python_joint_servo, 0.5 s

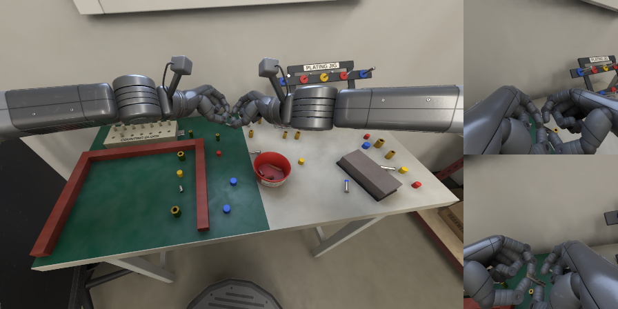R joints 118 31 -109 109 49 -32 127, 541 63 102, 0 77 -64, 100 0 0, 9, tips 17 30 106, 18 63 107, 6 44 71, -10 41 61, -22 40 56. L joints 116 53 -104 118 56 -34 106, 541 68 112, 10 -72 -69, -99 -7 -8, 0, tips 17 -35 106, 19 -53 108, 7 -44 64, -10 -41 57, -22 -41 52. Torso joints 179. Base. Camera 161 11 406, 64 9 -76, 12 -99 -2
right.servo_j([2.053, 0.540, -1.896, 1.911, 0.861, -0.559, 2.216])
right.gripper.move(0.009)
right.move_thumb(0.017, 0.030, 0.106)
right.move_index(0.018, 0.063, 0.107)
right.move_middle(0.006, 0.044, 0.071)
right.move_ring(-0.010, 0.041, 0.061)
right.move_little(-0.022, 0.040, 0.056)
left.servo_j([2.022, 0.923, -1.818, 2.064, 0.986, -0.600, 1.859])
left.gripper.move(0.000)
left.move_thumb(0.017, -0.035, 0.106)
left.move_index(0.019, -0.053, 0.108)
left.move_middle(0.007, -0.044, 0.064)
left.move_ring(-0.010, -0.041, 0.057)
left.move_little(-0.022, -0.041, 0.052)
torso.move(0.179)
base.move(0.000, 0.000, 0.000)

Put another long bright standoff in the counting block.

right.servo_j([2.047, 0.553, -1.899, 1.915, 0.855, -0.552, 2.211])
right.move_middle(0.007, 0.044, 0.074)
right.move_ring(-0.010, 0.041, 0.066)
right.move_little(-0.021, 0.040, 0.059)
left.servo_j([2.039, 0.938, -1.822, 2.065, 1.020, -0.596, 1.829])
left.move_thumb(0.018, -0.041, 0.104)
left.move_index(0.020, -0.048, 0.105)
left.move_middle(0.007, -0.045, 0.062)
left.move_ring(-0.011, -0.043, 0.055)
left.move_little(-0.021, -0.041, 0.051)
